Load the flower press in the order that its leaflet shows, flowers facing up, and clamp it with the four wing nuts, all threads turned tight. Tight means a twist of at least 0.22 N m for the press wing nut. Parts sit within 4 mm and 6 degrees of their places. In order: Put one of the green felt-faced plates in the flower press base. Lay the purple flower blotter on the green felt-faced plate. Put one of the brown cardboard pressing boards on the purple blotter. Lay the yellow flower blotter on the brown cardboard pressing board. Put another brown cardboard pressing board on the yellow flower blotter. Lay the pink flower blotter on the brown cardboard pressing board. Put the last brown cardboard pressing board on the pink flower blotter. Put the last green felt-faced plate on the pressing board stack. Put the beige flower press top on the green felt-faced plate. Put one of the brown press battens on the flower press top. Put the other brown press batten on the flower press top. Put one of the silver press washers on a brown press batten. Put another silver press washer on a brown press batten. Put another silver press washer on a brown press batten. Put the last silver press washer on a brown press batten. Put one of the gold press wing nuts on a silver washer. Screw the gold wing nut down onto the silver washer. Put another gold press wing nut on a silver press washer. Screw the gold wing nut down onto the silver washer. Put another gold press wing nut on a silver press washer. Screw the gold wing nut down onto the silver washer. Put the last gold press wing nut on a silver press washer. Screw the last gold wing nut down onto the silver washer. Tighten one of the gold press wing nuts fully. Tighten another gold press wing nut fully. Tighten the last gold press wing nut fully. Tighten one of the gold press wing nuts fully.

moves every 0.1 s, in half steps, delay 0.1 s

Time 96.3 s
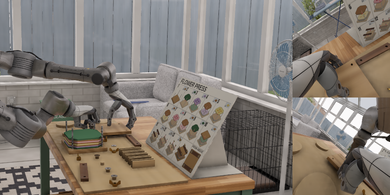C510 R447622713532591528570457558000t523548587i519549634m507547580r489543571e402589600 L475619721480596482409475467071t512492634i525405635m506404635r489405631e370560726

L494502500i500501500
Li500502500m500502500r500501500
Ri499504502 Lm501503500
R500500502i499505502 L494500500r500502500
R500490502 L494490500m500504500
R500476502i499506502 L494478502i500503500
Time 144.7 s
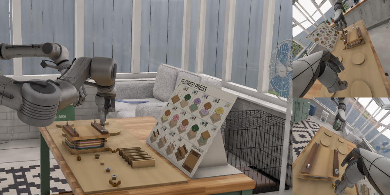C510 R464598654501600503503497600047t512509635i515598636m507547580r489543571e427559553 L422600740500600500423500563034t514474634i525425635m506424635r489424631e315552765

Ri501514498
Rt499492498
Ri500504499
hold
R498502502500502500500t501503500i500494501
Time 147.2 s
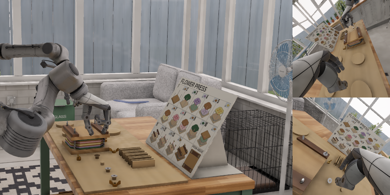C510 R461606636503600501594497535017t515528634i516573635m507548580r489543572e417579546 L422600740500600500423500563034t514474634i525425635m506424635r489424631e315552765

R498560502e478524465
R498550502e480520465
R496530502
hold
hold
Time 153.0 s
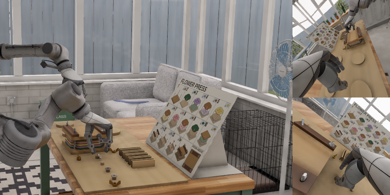C510 R463620638503600501594497535016t515528635i516573636m506547580r489543572e414586548 L422600740500600500423500563034t514474634i525425635m506424635r489424631e315552765

R506508502
R506504502
R506502502
R508502502t500500499e501492472
R508502502e501492472
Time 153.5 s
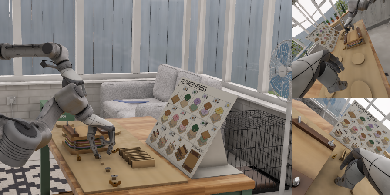C510 R465621638503600501594497535017t515527635i516573636m506547580r489543572e414585548 L422600740500600500423500563034t514474634i525425635m506424635r489424631e315552765

R508502502e499494472
R510502501t501504499e497496474
R510502501t501506499e497496474
R510500501t502508499e499494472
R508496502t502511499
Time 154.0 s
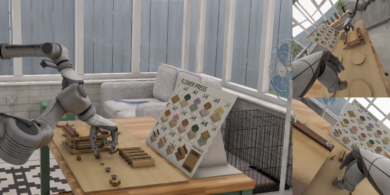C510 R467621638503600501594497535024t513520635i516573636m506547580r489543572e415584548 L422600740500600500423500563034t514474634i525425635m506424635r489424631e315552765

R506488502t502513499
R502472502t503516498
R496460502t502509499
R492454502t500499500
R494462502t499495501
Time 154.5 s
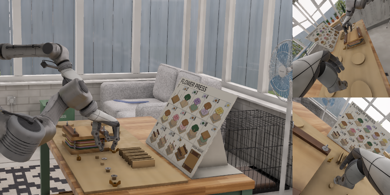C510 R468615638503600501594497534011t516533633i516573636m506547580r489543572e417581548 L423600740500600500423500563034t514474634i525425635m506424635r489424631e315552765

R496480502
hold
hold
Rt500499500
Ri500502500
Rt498493502i499509502
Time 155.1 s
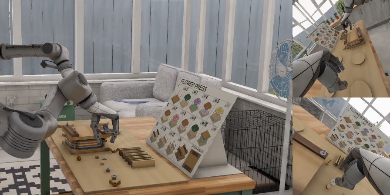C510 R468611638503600501594497535016t515528634i516573636m506547580r489543572e418580549 L422600740500600500423500563034t514474634i525425635m506424635r489424631e315552765

Rt497480502i499522502
Rt495470500i500532499
Rt496471497i501526497
Rt497481497i501517497
hold
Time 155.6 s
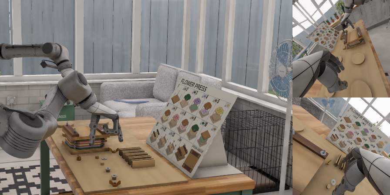C510 R468611638503600501594497535069t509493634i516609635m506547580r489543572e418580549 L422600740500600500423500563034t514474634i525425635m506424635r489424631e315552765

hold
hold
R498472502t501503500i500494501
R498448500500498500500t501507500i500491501
R496452498500488500500t502509501i500489501
R496472494500476500500t502510500i500490500e503472442
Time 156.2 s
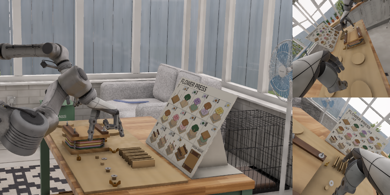C510 R468604638503600501593496536064t510496633i517605635m506547580r489543572e420576548 L422600740500600500423500563034t514474634i525425635m506424635r489424631e315552765

R496490490500468500500t502510500i500490498
R495506488500464500500t502510497i500489495
R496524490500468500500t502510493i499490491
R496540492500474502500t503510490i500490490
R496558496500486502500t502510491i500491493
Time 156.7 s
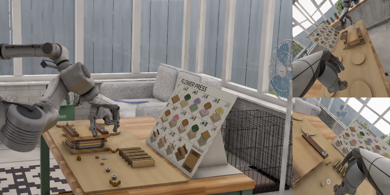C510 R467605635503600502579496561038t513513629i516586628m506547580r489543572e419573539 L422600740500600500423500563034t514474634i525425635m506424635r489424631e315552765

R498568498t502510495i501491497
R498564500t502509498
R498552502i501495500
R496530502i501496500
R496512502t500503500i500497500
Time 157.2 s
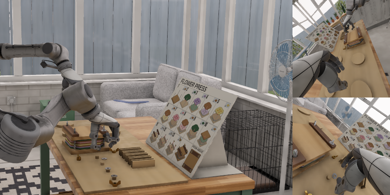C510 R467620634502600502577497564019t516526622i518575623m506547580r489543572e415580538 L422600740500600500423500563034t514474634i525425635m506424635r489424631e315552765

Rt499498500i500495500
Rt500505499i501491498m500500497r500500497
R498504502t500502500i500501500m500501500r500501500
R498516502500498500500i499503500r500500501
R498528502
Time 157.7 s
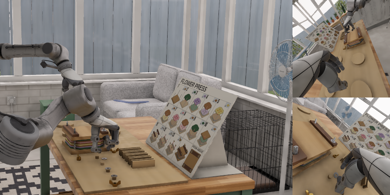C510 R467621634503600502577497564013t516529622i518570623m506547579r489544570e414581538 L422600740500600500423500563034t514474634i525425635m506424635r489424631e315552765

R498528502m500500501
R496522502
R496518502
R496516502
hold
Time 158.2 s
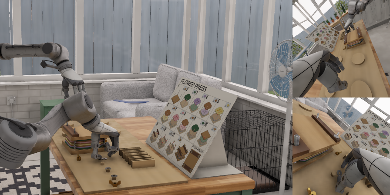C510 R467627634502600502576497565015t516529622i518573623m506547580r489543572e413584539 L422600740500600500423500563034t514474634i525425635m506424635r489424631e315552765

hold
Rt500500501
Ri500500501
Rt500501501i500499501
Rt501504501i501496501
R498506502i501495500
Rt501505500i501494500
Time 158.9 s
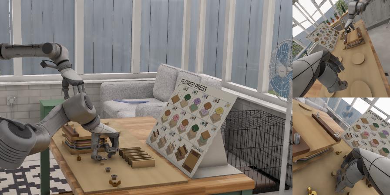C510 R467627634503600502576496565013t516531622i518572624m506547580r489543572e413584539 L422600740500600500423500563034t514474634i525425635m506424635r489424631e315552765

Rt501505500i500494500
Rt501505500i500494500
Rt501505500i501494500
Rt501505500i501494500
Rt501505500i501494499
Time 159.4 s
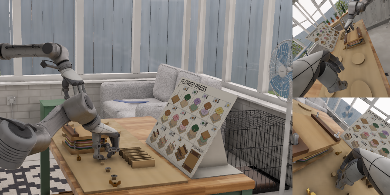C510 R468627635503600503576496565004t517537622i519567625m506547580r489543572e413584539 L422600740500600500423500563034t514474634i525425635m506424635r489424631e315552765

Rt501505500i501493499
Rt500502500
Rt500503499i500496498r500500499
Rt500504498i500494497m500500497r500500497
hold
Rt500505498i501493498m500500496r500500497
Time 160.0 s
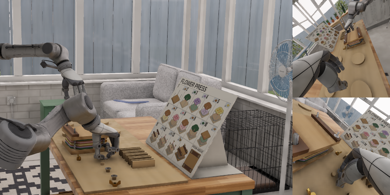C510 R467627635503600503576496565001t518539623i518567624m507547578r489543569e413584539 L422600740500600500423500563034t514474634i525425635m506424635r489424631e315552765

Rm500500497r500500497
Rm500500497r500500497
R494506500m500500497r500501497
R494498500
R496486500
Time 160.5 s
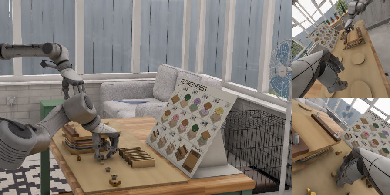C510 R467627634503600502576496565001t518539623i518566625m507547573r489544565e413584539 L422600740500600500423500563034t514474634i525425635m506424635r489424631e315552765

R498466502t500505498m500500499r500501499
R496448502t500504499i501495498e513466471
R496430502e516456469
R496418502m500500501r500500501e519454471
R483416511e517456477
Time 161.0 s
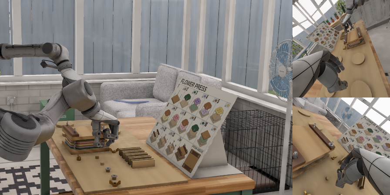C510 R467611634503600503576496565001t518539623i518566625m507547572r489545564e417576538 L422600740500600500423500563034t514474634i525425635m506424635r489424631e315552765

R465422520
R438442535
R414468546496498502500
R405488553
R407502553t500505498i501495498
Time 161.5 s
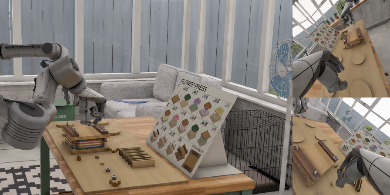C510 R450597643502600502576497565001t518539623i518566625m507547573r489545565e421573546 L422600740500600500423500563034t514474634i525425635m506424635r489424631e315552765

R430520540498498502500t500506498i501494498m500500499r500500499
R457532524t500506498
R479524511t500505498
R492510504t500504498i501495497
Rt500504498m500500501
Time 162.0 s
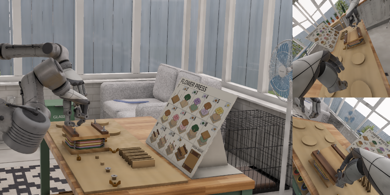C510 R440602649502600501575498566001t518539623i519566625m507547572r489545564e419578551 L422600740500600500423500563034t514474634i525425635m506424635r489424631e315552765

Rt500504499r500500501
hold
R496502498
R496504496502500500500
R496506496504500498500
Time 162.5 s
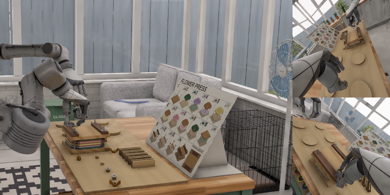C510 R439602649502600501575498566001t518539623i519566624m507547573r489545565e419578551 L422600740500600500423500563034t514474634i525425635m506424635r489424631e315552765

R496506496504500498500
R496506498504500500500
R496510500t500505498i500496499
R496516502
R496522502
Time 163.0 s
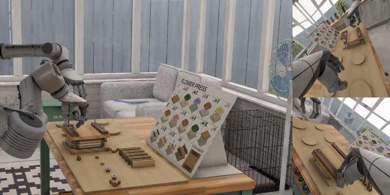C510 R439604648502600504575496566001t518539623i518566625m507547573r489545565e417580548 L422600740500600500423500563034t514474634i525425635m506424635r489424631e315552765

R498522502
R498518502
R498512502
hold
hold
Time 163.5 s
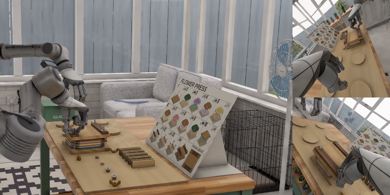C510 R439608648502600504575496566001t518539623i518566625m507547573r489545565e416582548 L422600740500600500423500563034t514474634i525425635m506424635r489424631e315552765

Rt500504499i501497499
Rt500501500i500499500
Rt500499500i500501500
hold
Rt500498500i500502500
hold
Rt499496500i499504500
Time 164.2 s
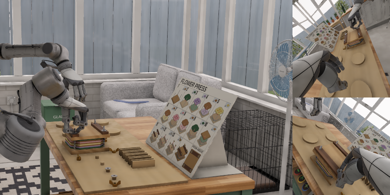C510 R439608648502600504575496566003t517538623i518567624m507547573r489545565e416582548 L422600740500600500423500563034t514474634i525425635m506424635r489424631e315552765

Rt499491500i499508500m500500502r500499502
Rt498488499i498510499m500500504r500499504
Rt499493499i500504499m500500505r500499505
Rt500498500i500499500m500500504
Rm500500503r500500502
